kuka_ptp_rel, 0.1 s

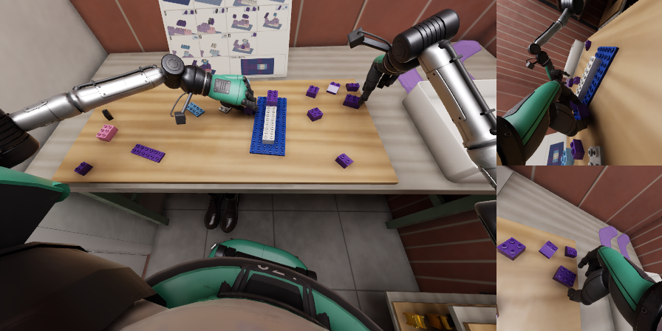R joints 60 29 -41 89 25 -85 46, 645 -185 60, 1 0 -100, 98 -22 1, 32, tips 15 14 124, 15 79 125, 6 43 74, -10 40 66, -21 39 60. L joints 66 63 -70 100 128 -39 -99, 536 138 39, 46 -34 -82, 14 94 -31, 14, tips 15 -26 124, 15 -66 126, 6 -44 69, -10 -40 60, -21 -40 55. Torso joints 210. Base. Camera 141 20 421, 46 16 -87, 25 -97 -4

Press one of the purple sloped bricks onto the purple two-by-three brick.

R: GRIP(31.8)
L: PTP_REL {A1 0.04, A2 0.00, A3 0.04, A4 -0.06, A5 0.03, A6 -0.08, A7 0.01}
L: GRIP(0.0)
L: SET_ring({ring_x 0.0, ring_y -1.0, ring_z -1.0})
L: SET_little({little_x -0.5, little_y 0.2, little_z -1.6})
